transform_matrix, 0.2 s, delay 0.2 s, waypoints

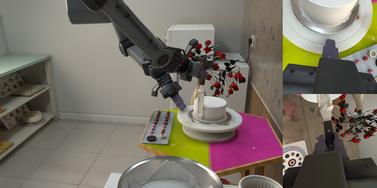R 430 -277 275, 67 60 -43, -67 74 0, 22. L 385 -153 88, 49 -49 -73, -70 -71 0, 0. Base. Camera 150 -1261 553, 4 94 -33, 100 -5 -3
right matrix: -0.319 -0.672 0.668 0.430 -0.293 0.741 0.604 -0.277 -0.901 -0.003 -0.434 0.275; gripper: 0.022
left matrix: 0.518 -0.704 0.486 0.385 -0.509 -0.711 -0.486 -0.153 0.687 0.004 -0.726 0.088; gripper: 0.000
base: 0.000 0.000 0.000

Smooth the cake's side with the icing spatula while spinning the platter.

right matrix: -0.327 -0.671 0.665 0.430 -0.294 0.742 0.603 -0.276 -0.898 0.002 -0.440 0.275; gripper: 0.016
left matrix: 0.602 -0.565 0.564 0.417 -0.410 -0.825 -0.389 -0.114 0.685 0.003 -0.729 0.088
